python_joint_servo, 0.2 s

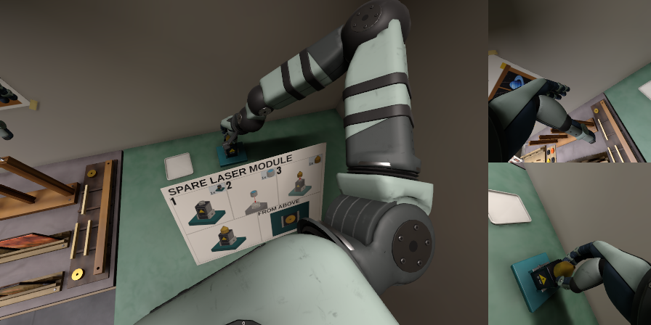R joints 122 33 30 116 26 24 -29, 508 -193 112, -1 1 -100, 99 14 -1, 22, tips 11 21 104, 20 56 105, 5 55 105, -9 36 47. L joints 168 -14 -21 103 -28 -28 11, 524 211 426, 0 0 -100, -100 0 0, 81, tips 13 10 103, 18 -89 104, 3 -89 105, -11 -90 102. Torso joints 769. Base. Head -29 60. Camera 113 -34 685, 43 -24 -87, -48 -88 0
right.servo_j([2.128, 0.584, 0.530, 2.018, 0.459, 0.419, -0.506])
right.gripper.move(0.022)
right.move_thumb(0.011, 0.021, 0.104)
right.move_index(0.020, 0.056, 0.105)
right.move_middle(0.005, 0.055, 0.105)
right.move_ring(-0.009, 0.036, 0.047)
left.servo_j([2.936, -0.248, -0.363, 1.800, -0.495, -0.495, 0.184])
left.gripper.move(0.081)
left.move_thumb(0.013, 0.010, 0.103)
left.move_index(0.018, -0.089, 0.104)
left.move_middle(0.003, -0.089, 0.105)
left.move_ring(-0.011, -0.090, 0.102)
torso.move(0.769)
base.move(0.000, 0.000, 0.000)
head.move(-0.498, 1.051)

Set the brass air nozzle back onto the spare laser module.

right.servo_j([2.084, 0.403, 0.636, 2.006, 0.842, 0.471, 0.147])
right.gripper.move(0.007)
right.move_thumb(0.017, 0.038, 0.099)
right.move_index(0.019, 0.048, 0.103)
right.move_middle(0.005, 0.047, 0.102)
right.move_ring(-0.008, 0.036, 0.047)
left.servo_j([2.937, -0.248, -0.363, 1.802, -0.495, -0.494, 0.183])
